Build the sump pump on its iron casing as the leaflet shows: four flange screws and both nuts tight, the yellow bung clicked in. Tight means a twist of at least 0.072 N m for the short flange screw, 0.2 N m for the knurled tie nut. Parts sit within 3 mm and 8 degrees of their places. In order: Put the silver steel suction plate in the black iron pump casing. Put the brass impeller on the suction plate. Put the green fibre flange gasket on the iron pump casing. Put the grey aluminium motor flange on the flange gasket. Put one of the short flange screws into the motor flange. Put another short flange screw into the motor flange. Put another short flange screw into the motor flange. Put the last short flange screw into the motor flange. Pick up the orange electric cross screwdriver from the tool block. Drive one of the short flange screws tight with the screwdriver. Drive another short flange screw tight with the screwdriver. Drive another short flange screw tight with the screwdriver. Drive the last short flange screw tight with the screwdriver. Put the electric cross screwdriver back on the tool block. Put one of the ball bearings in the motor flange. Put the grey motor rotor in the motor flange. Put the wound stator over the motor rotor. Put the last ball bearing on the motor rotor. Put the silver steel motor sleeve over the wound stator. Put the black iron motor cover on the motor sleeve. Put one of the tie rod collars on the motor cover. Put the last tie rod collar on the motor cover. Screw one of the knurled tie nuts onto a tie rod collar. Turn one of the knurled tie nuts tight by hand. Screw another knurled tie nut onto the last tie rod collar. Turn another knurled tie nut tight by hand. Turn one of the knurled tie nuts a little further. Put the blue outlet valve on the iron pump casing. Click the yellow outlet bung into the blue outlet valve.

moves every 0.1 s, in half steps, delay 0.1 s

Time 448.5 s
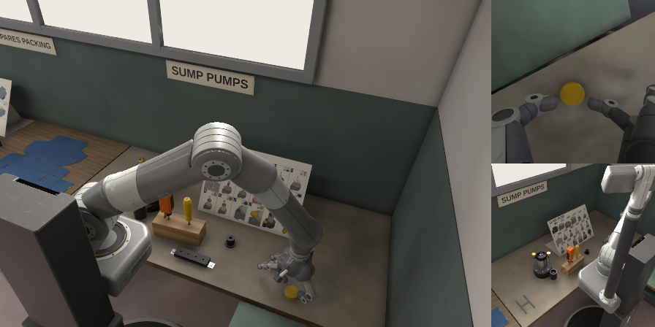C536 R546748419500600500436500577047t500463658i530625657m500534660r470625657e487602402

R500512500
R500506500
hold
hold
hold
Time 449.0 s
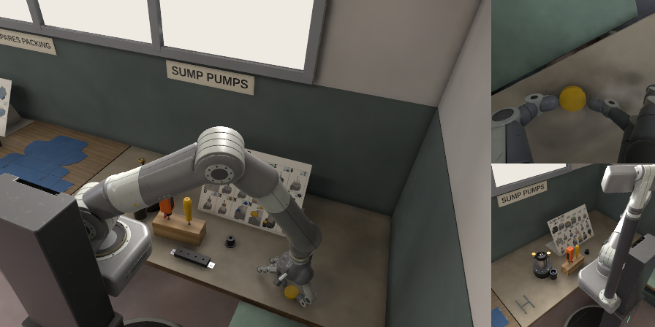C536 R546750419500600500436500577047t500463658i530625657m500534660r470625657e488603402

Rt500504500m500495501
hold
Rm500495500
Rm500498500
Rt500504498i500498502m500494497r500498502
Ri500496503r500497503
Rt500504499
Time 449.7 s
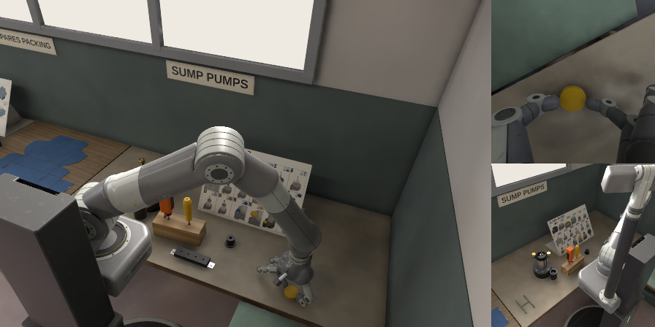C536 R546750419500600500436500577040t500467658i530624658m500530660r470624658e488603402

Rt500504499i500497503m500495499r500497502
Rt500505499i500496504r500498502
Rt500505498i500494504m500494498r500498502
Rt500506498i500497502m500492498r500495504
R498492502i500498501m500491497r500497502
